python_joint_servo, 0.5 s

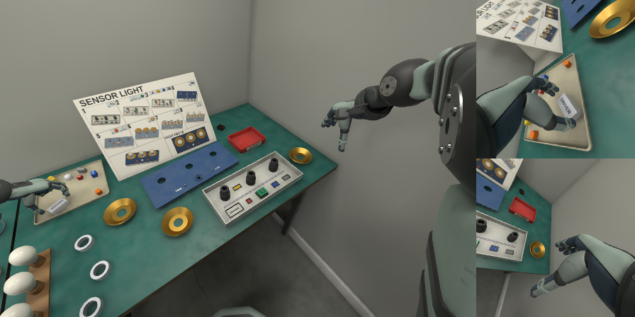R joints 162 -17 -39 108 -44 -21 6, 503 -272 259, 0 0 -100, 100 0 0, 81, tips 13 -10 103, 18 89 104, 3 90 105, -11 90 102. L joints 130 71 31 61 41 -41 -114, 487 561 41, 1 0 -100, -88 47 -1, 60, tips 13 -3 104, 20 -75 105, 6 -76 105, -8 -34 55. Torso joints 624. Base. Head -3 45. Camera 135 -3 559, 70 -4 -71, -6 -100 0
right.servo_j([2.834, -0.296, -0.684, 1.882, -0.767, -0.374, 0.100])
right.gripper.move(0.081)
right.move_thumb(0.013, -0.010, 0.103)
right.move_index(0.018, 0.089, 0.104)
right.move_middle(0.003, 0.090, 0.105)
right.move_ring(-0.011, 0.090, 0.102)
left.servo_j([2.274, 1.245, 0.534, 1.061, 0.713, -0.720, -1.982])
left.gripper.move(0.060)
left.move_thumb(0.013, -0.003, 0.104)
left.move_index(0.020, -0.075, 0.105)
left.move_middle(0.006, -0.076, 0.105)
left.move_ring(-0.008, -0.034, 0.055)
torso.move(0.624)
base.move(0.000, 0.000, 0.000)
head.move(-0.060, 0.788)

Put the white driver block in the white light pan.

left.servo_j([2.204, 1.245, 0.546, 1.059, 0.649, -0.714, -1.950])
left.move_index(0.020, -0.076, 0.105)
